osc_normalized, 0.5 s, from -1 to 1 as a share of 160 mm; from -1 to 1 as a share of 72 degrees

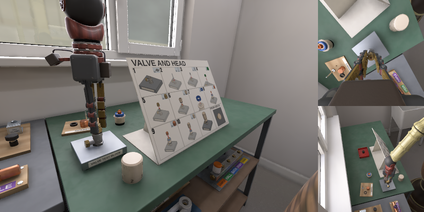R 553 -202 870, 0 0 -100, -56 83 0, 23. Base. Camera 241 48 1046, 42 -85 -31, -89 -45 4

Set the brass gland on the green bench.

[-0.002, 0.002, 0.002, 0.000, -0.001, 0.422, 0.85, 0.000, 0.000, 0.000]
